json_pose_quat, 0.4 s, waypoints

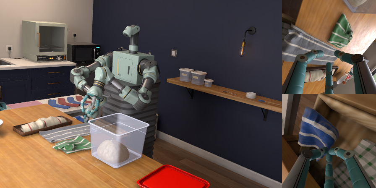R 399 -36 844, 5 -52 -85, 2 85 -52, 0, tips 0 -11 146, 5 4 144, -6 4 144. L 599 253 1044, 47 10 -88, 42 85 32, 35, tips 0 25 147, 22 -13 147, -22 -13 147. Base. Camera 1530 1517 1579, -71 -66 -25, -70 71 9
{"right": {"position": [0.399, -0.036, 0.844], "rotation": [0.028, 0.005, 0.962, -0.272], "gripper": 0.000, "thumb": [0.000, -0.011, 0.146], "index": [0.005, 0.004, 0.144], "middle": [-0.006, 0.004, 0.144]}, "left": {"position": [0.599, 0.253, 1.044], "rotation": [0.219, 0.251, 0.936, 0.112], "gripper": 0.035, "thumb": [0.000, 0.025, 0.147], "index": [0.022, -0.013, 0.147], "middle": [-0.022, -0.013, 0.147]}, "base": [0.000, 0.000, 0.000]}

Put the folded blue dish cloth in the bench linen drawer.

{"right": {"position": [0.400, -0.005, 0.806], "rotation": [0.030, 0.003, 0.949, -0.314], "thumb": [0.000, 0.000, 0.140], "index": [-0.005, -0.003, 0.137], "middle": [0.006, -0.004, 0.136]}}
